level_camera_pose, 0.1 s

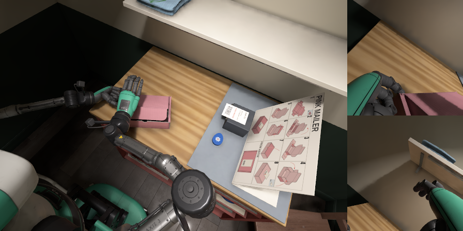R -146 626 449, 11 71 69, 13 -70 70, 96, tips 15 -37 106, 21 130 107, 4 130 108, -12 130 104, -31 124 84. L -202 720 497, 91 34 -24, -19 -17 -97, 49, tips 18 -4 124, 15 -92 125, 6 -44 74, -10 -40 66, -22 -39 60. Base. Camera 1640, 5 87 50, 100 -6 0
R463656362511571569513430570096t500500500i500500500m500500500r500500500l500500500 L449680374591534476481483403049t500500500i500500500m500500500r500500500l500500500 B500500500

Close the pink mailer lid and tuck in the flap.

R464658365512567573513426566096t500501501m499500500 L450682374591535477481484403034t488496499i499501500r500500499
